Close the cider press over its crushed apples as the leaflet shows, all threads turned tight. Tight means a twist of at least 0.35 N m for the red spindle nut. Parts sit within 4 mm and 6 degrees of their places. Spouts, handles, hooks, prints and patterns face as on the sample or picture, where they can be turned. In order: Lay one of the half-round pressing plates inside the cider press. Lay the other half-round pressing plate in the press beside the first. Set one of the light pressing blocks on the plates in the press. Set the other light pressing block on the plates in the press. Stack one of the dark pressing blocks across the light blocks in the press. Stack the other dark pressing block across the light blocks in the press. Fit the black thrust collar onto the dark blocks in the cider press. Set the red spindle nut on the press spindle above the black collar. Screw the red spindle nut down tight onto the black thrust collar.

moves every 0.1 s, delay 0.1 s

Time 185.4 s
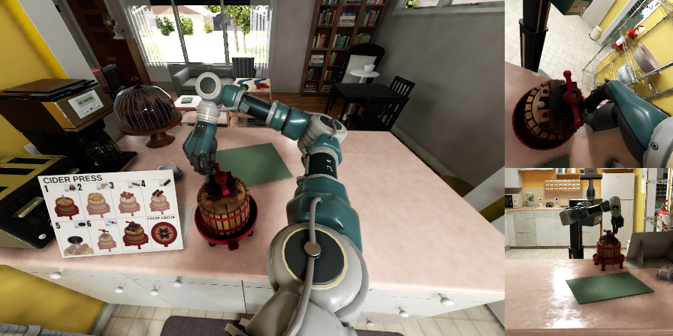C542 R466586344500600500467500406005t515537624i524557626m506557625r490540566l479539559e544561344 E439541

R501500498
hold
R501500499t500499500
R504501502
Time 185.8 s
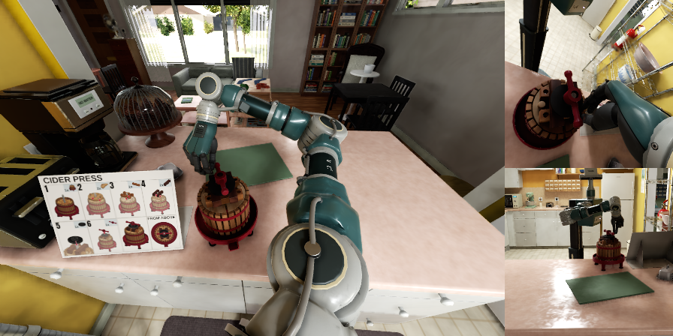C542 R466586344500600500467500406005t515536625i524557626m506557625r490540566l479539559e544561344 E439541

R507501505
R508501505
R506500503t500499500
hold
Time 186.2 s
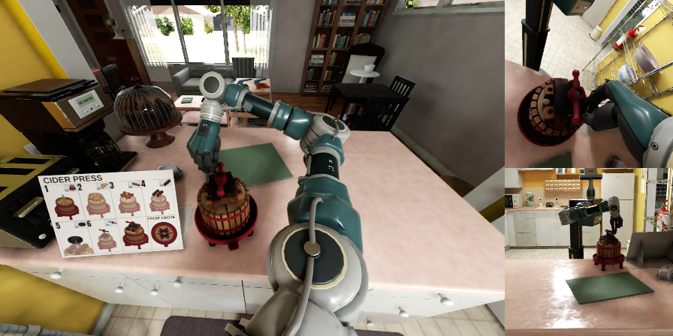C542 R468587346500600500467500406006t515536625i524557626m506557625r490540566l479539559e546561343 E439541

hold
hold
R506500502
R512500505
R512500505t501500500
